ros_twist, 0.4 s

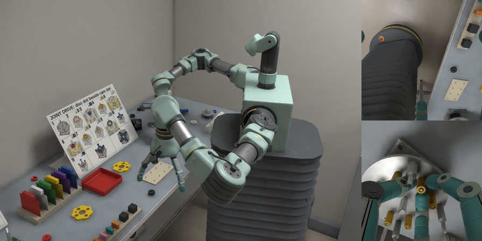R 483 -227 86, 1 0 -100, -21 -98 0, 15, tips 0 -16 146, 13 7 146, -14 8 146. L 330 390 268, 1 0 -100, 94 34 0, 142, tips 0 82 147, 71 -41 147, -71 -41 147. Base. Camera 118 1382 1004, 15 -87 -47, -99 -17 1

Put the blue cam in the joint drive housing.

right_twist: {linear: {x: 0.001, y: -0.001, z: 0.021}, angular: {x: 0.01, y: 0.00, z: 0.00}}
right_gripper: {position: 0.017}
right_thumb: {thumb_x: 0.000, thumb_y: 0.000, thumb_z: 0.000}
right_index: {index_x: 0.000, index_y: 0.000, index_z: 0.000}
right_middle: {middle_x: 0.000, middle_y: 0.000, middle_z: 0.000}
left_twist: {linear: {x: 0.000, y: 0.000, z: 0.000}, angular: {x: 0.00, y: 0.00, z: 0.00}}
left_gripper: {position: 0.142}
left_thumb: {thumb_x: 0.000, thumb_y: 0.000, thumb_z: 0.000}
left_index: {index_x: 0.000, index_y: 0.000, index_z: 0.000}
left_middle: {middle_x: 0.000, middle_y: 0.000, middle_z: 0.000}
cmd_vel: {linear: {x: 0.000, y: 0.000}, angular: {z: 0.000}}
